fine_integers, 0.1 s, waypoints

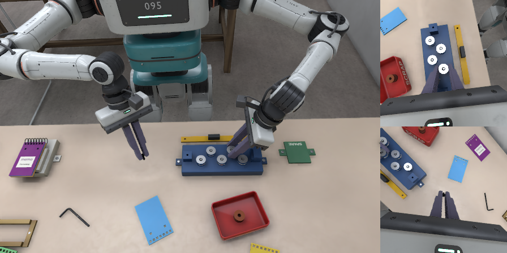R 493 -51 121, 32 13 -94, 58 -81 8, 9. L 455 216 53, -1 -41 -91, -100 4 0, 28. Base. Camera 851 111 730, -59 -3 -81, 2 100 -5
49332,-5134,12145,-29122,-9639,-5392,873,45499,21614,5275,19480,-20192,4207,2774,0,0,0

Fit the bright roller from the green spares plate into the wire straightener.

49323,-5132,12148,-29123,-9641,-5393,35,45499,21606,5057,19589,-20160,4162,3974,47,-7,5
